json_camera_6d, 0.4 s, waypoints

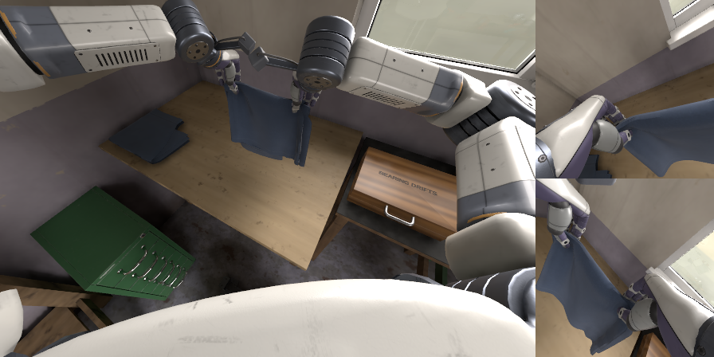R 74 -189 494, -3 44 90, 12 -89 44, 3, tips 17 43 122, 19 62 126, 3 60 125, -12 55 122, -28 56 109. L -95 -266 549, 7 45 89, -18 88 -43, 3, tips 16 -41 122, 16 -60 125, 4 -58 124, -12 -53 121, -28 -56 109. Base. Head -9 54. Camera 590, 0 -59 -81
{"right": {"position": [0.074, -0.189, 0.494], "rotation": [-0.992, -0.126, 0.024, 0.123, -0.890, 0.440], "gripper": 0.003, "thumb": [0.017, 0.043, 0.122], "index": [0.019, 0.062, 0.126], "middle": [0.003, 0.060, 0.125], "ring": [-0.012, 0.055, 0.122], "little": [-0.028, 0.056, 0.109]}, "left": {"position": [-0.095, -0.266, 0.549], "rotation": [0.980, 0.134, -0.147, -0.185, 0.884, -0.428], "gripper": 0.003, "thumb": [0.016, -0.041, 0.122], "index": [0.016, -0.060, 0.125], "middle": [0.004, -0.058, 0.124], "ring": [-0.012, -0.053, 0.121], "little": [-0.028, -0.056, 0.109]}, "base": [0.000, 0.000, 0.000], "head": [-0.151, 0.939]}

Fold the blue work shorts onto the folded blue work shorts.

{"right": {"position": [0.051, -0.201, 0.503], "rotation": [-0.995, -0.096, 0.005, 0.089, -0.906, 0.413], "gripper": 0.000, "thumb": [0.020, 0.073, 0.106], "index": [0.020, 0.040, 0.116], "middle": [0.004, 0.048, 0.120], "ring": [-0.012, 0.054, 0.121], "little": [-0.028, 0.055, 0.109]}, "left": {"position": [-0.118, -0.277, 0.557], "rotation": [0.988, 0.101, -0.115, -0.140, 0.903, -0.405], "gripper": 0.000, "thumb": [0.021, -0.072, 0.105], "index": [0.020, -0.039, 0.116], "middle": [0.005, -0.049, 0.120], "ring": [-0.012, -0.051, 0.120], "little": [-0.028, -0.056, 0.109]}, "base": [0.000, 0.000, 0.000], "head": [-0.148, 0.940]}
